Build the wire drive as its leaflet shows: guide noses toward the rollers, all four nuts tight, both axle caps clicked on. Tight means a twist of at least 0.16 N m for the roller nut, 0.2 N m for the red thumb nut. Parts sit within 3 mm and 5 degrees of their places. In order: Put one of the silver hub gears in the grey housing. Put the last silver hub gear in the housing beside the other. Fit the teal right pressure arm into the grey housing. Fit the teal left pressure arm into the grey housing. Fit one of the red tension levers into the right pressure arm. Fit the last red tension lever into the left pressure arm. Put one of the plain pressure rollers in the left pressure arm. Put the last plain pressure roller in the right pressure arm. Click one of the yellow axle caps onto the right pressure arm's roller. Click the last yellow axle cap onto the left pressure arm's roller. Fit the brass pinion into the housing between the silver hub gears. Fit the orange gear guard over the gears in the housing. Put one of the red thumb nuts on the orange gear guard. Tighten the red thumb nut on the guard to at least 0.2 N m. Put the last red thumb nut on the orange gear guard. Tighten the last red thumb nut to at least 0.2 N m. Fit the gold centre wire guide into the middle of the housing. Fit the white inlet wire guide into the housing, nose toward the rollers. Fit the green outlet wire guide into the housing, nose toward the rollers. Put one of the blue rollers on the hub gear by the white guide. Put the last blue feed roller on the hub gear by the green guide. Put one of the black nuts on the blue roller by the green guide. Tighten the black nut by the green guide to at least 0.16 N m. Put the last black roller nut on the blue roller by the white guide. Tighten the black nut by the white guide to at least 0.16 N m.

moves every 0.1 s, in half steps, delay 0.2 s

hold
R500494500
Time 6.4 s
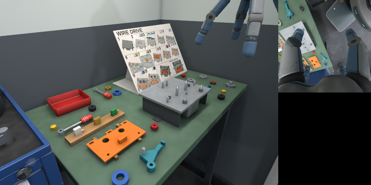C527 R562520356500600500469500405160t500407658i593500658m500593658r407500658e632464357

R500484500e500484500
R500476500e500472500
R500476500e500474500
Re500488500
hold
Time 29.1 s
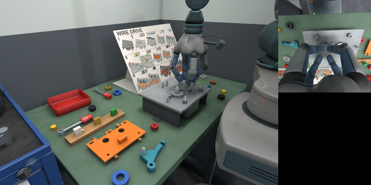C527 R544560399499600500400499502026t500477657i522500657m500522657r478500657e606460386

R534486534499578498500t500498501i504500502m500504502r497500502
R538510539499588498500t500502499i498500499m500498499r503500499
R539526540499592498500t500505498i494500497m500493497r508500497
R539530540500594500500t500499501i503500501m500502501r497500501
R538530539500594500500
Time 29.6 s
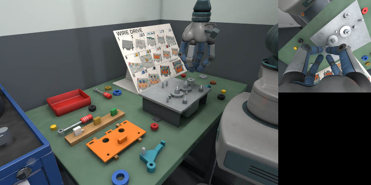C527 R554555408500600500428500570016t500482655i516500655m500517655r485500655e614460383

R539532540502592499500i507500503m500506503
R539536540502592499500t500498501m500503502
R539540540500594500500
R538544539500592500500e491508508
R537548537500586500500
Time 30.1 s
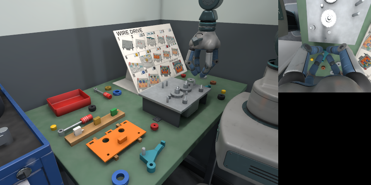C527 R564564419500600500504500600023t500479657i521500657m500521657r480500657e613460384

R532542528503570500500
R518528521503550500500
R510516512501528502500
R507506505500512500500
hold
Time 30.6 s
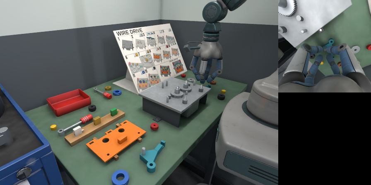C527 R570573425500600500555500583023t500479657i521500657m500521658r479500657e611462387

hold
R499500498
hold
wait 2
R500512500
R501526502
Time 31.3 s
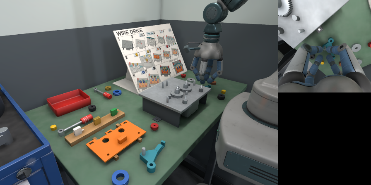C527 R571574425500600500557500582023t500479657i521500657m500521658r479500657e611462388

R501534502
R500534500
R500530500
R500524500t500505500i496500501m500495500r504500501
R500514500
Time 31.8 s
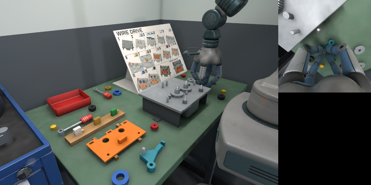C527 R571580426500600500557500582023t500479657i521500657m500521658r479500657e607463391

Rt500505500i495500500m500495500r505500500
Rt500505500i494500500m500495500r506500500
Rt500505500i494500500m500495500r506500500
Rt500505500i495500500m500495500r505500500
Rt500501500m500494500r501500500
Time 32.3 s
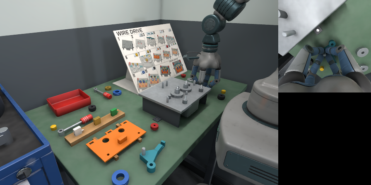C527 R571583426500600500557500582012t500485658i516500658m500516658r484500658e606464393

Rt500506497i490500495m500491495r510500495
Rt500517489i474500483m500475483r526500483
Rt500526482i462500470m500463470r538500470
R500492500t500528480i460500467m500461467r540500467
R500480500t500527481i461500467
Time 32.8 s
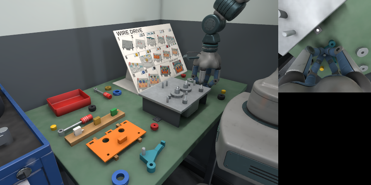C527 R571583426500600500557500582005t500488657i512500658m500512658r488500658e606464393

R497462497t500526481
R492448494500498500500
R480434488500496500500
R465426480500492500500
R446428467500488500500
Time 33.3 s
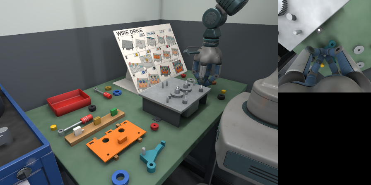C527 R570575425500600500557500582003t500489656i511500657m500511657r489500657e611462387

R427440457503484500500
R415454451503480500500
R411460447502478499500
R415466449502480499500
R422476454502482499500
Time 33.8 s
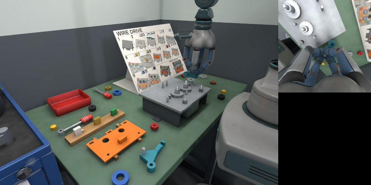C527 R555560416499600502547499588003t500489656i511500657m500511657r489500657e611460385

R437492462500486500500
R458504475500490500500
R478508487
R491506495500498503500
hold
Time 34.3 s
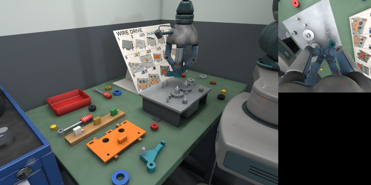C527 R537556406501600503533497594003t500489656i511500657m500511657r489500657e600461388

Rt500525483m500461467
hold
hold
R502502499502498499500
R503506497502496499500
R500510497
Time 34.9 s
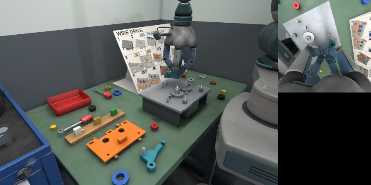C527 R536556405499600503533498594003t500489656i511500657m500511657r489500657e600461388

R500510500500498500500
R500510500
R500510500
R500510500
R500510500e495506497
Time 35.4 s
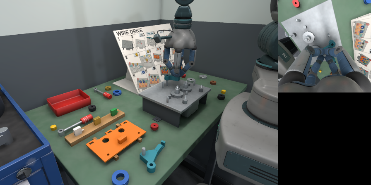C527 R536559405500600503531497595003t500489656i511500657m500511657r489500657e599461388

R500508500e496506495
hold
hold
hold
hold
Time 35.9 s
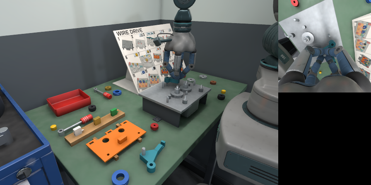C527 R536561405500600503531497595003t500489656i511500657m500511657r489500657e598462387

hold
R500508500
R500518500m500461466
R500522500
R500522500t500519488i469500477m500468476r531500477
